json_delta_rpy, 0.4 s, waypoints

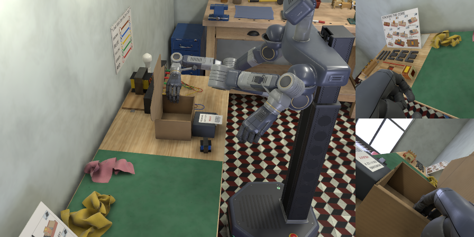R 556 -212 87, 2 41 -91, 8 91 41, 34, tips 15 22 125, 21 71 125, 4 71 126, -13 72 122, -28 74 110. L 303 421 323, 13 -17 -98, -79 -61 0, 10, tips 17 -29 107, 18 -65 108, 6 -44 74, -10 -40 66, -21 -39 60. Base. Camera 526 1391 1089, 1 -82 -57, -100 -1 -1

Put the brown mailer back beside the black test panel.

{"right": {"position": {"x": -19.7, "y": -11.3, "z": 58.1}, "rotation": {"roll": -0.1, "pitch": 0.0, "yaw": 0.0}, "thumb": {"thumb_x": 0.0, "thumb_y": 0.2, "thumb_z": 0.0}, "index": {"index_x": 0.0, "index_y": -0.5, "index_z": 0.0}, "middle": {"middle_x": 0.0, "middle_y": 0.1, "middle_z": 0.0}, "ring": {"ring_x": 0.0, "ring_y": 0.0, "ring_z": -0.2}, "little": {"little_x": 0.3, "little_y": -0.2, "little_z": 0.0}}, "left": {"thumb": {"thumb_x": 0.0, "thumb_y": 0.1, "thumb_z": 0.0}, "index": {"index_x": 0.5, "index_y": 0.0, "index_z": -0.4}, "middle": {"middle_x": -0.1, "middle_y": -0.2, "middle_z": -0.3}, "ring": {"ring_x": 0.0, "ring_y": -0.1, "ring_z": 0.0}, "little": {"little_x": 0.2, "little_y": 0.1, "little_z": 0.1}}, "base": {"forward": 0.0, "left": -0.1, "turn_left": 0.0}}
